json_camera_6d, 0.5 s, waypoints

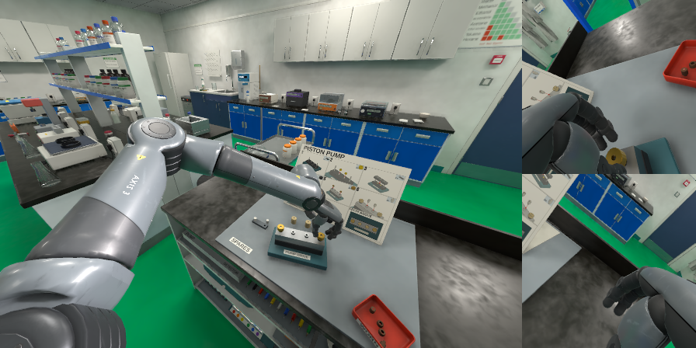R 556 233 312, -1 85 52, 59 -41 69, 56, tips 17 11 124, 27 83 125, 6 83 124, -16 83 121. L 204 196 574, -9 85 52, -100 -6 -7, 28, tips 17 -25 124, 26 -69 125, 6 -69 125, -13 -40 66. Base. Camera 583, 0 -85 -52
{"right": {"position": [0.556, 0.233, 0.312], "rotation": [-0.804, -0.317, 0.503, 0.594, -0.414, 0.689], "gripper": 0.056, "thumb": [0.017, 0.011, 0.124], "index": [0.027, 0.083, 0.125], "middle": [0.006, 0.083, 0.124], "ring": [-0.016, 0.083, 0.121]}, "left": {"position": [0.204, 0.196, 0.574], "rotation": [0.030, 0.522, -0.852, -0.995, -0.065, -0.075], "gripper": 0.028, "thumb": [0.017, -0.025, 0.124], "index": [0.026, -0.069, 0.125], "middle": [0.006, -0.069, 0.125], "ring": [-0.013, -0.040, 0.066]}, "base": [0.000, 0.000, 0.000]}

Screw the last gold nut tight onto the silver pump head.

{"right": {"position": [0.555, 0.233, 0.313], "rotation": [-0.810, -0.310, 0.498, 0.586, -0.418, 0.694], "gripper": 0.056, "thumb": [0.017, 0.011, 0.124], "index": [0.027, 0.082, 0.125], "middle": [0.006, 0.083, 0.124], "ring": [-0.015, 0.084, 0.121]}, "left": {"position": [0.204, 0.198, 0.575], "rotation": [0.740, 0.343, -0.578, -0.669, 0.296, -0.681], "gripper": 0.028, "thumb": [0.017, -0.025, 0.124], "index": [0.026, -0.069, 0.125], "middle": [0.006, -0.068, 0.125], "ring": [-0.013, -0.040, 0.066]}, "base": [0.000, 0.000, 0.000]}
